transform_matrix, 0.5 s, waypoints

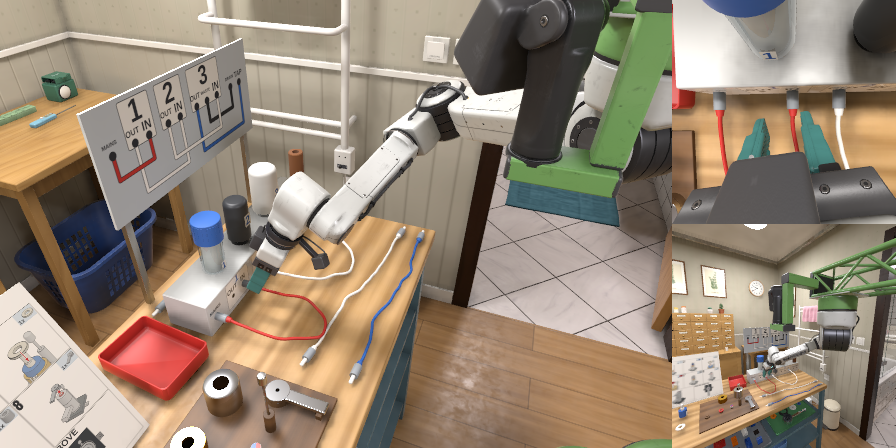R 874 45 73, 43 7 -90, 16 -99 0, 38. Base. Camera 466 644 712, 30 -75 -58, -93 -37 0
matrix: 0.890 0.156 0.429 0.874 0.141 -0.988 0.068 0.045 0.434 0.000 -0.901 0.073; gripper: 0.038
base: 0.000 0.000 0.000

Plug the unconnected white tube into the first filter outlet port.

matrix: 0.675 0.659 0.333 0.808 0.593 -0.752 0.288 0.079 0.440 0.003 -0.898 0.072
